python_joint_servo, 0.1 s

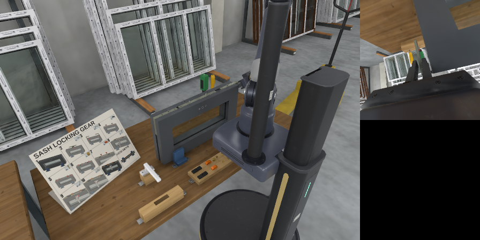R joints 60 30 133 -76 -45 -159, 345 -193 1003, 78 1 -63, -2 100 0, 13. Torso joints 588. Base. Camera -458 743 1629, 68 -45 -57, -58 -81 -6
arm.servo_j([1.051, 0.520, 2.324, -1.319, -0.781, -2.774])
arm.gripper.move(0.013)
torso.move(0.588)
base.move(0.000, 0.000, 0.000)

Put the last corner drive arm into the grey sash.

arm.servo_j([1.095, 0.477, 2.335, -1.398, -0.789, -2.725])
